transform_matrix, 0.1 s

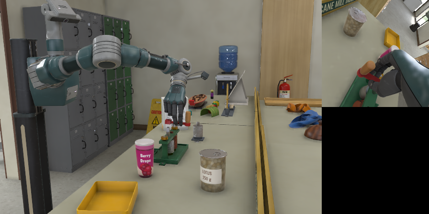R 609 -222 147, 0 -1 -100, -18 -98 1, 9, tips 15 34 124, 23 58 125, 6 58 125, -10 40 60, -21 40 55. Camera 631 -1359 414, -8 98 -18, 100 8 -2
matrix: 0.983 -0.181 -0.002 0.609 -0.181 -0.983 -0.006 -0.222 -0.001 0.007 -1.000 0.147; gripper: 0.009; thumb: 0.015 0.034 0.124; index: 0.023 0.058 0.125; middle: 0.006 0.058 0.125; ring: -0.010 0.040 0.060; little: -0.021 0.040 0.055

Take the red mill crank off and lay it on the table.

matrix: 0.995 -0.104 -0.002 0.614 -0.104 -0.995 -0.005 -0.263 -0.002 0.006 -1.000 0.141; gripper: 0.000; thumb: 0.018 0.057 0.115; index: 0.021 0.046 0.120; middle: 0.006 0.047 0.120; ring: -0.010 0.040 0.058; little: -0.021 0.040 0.054
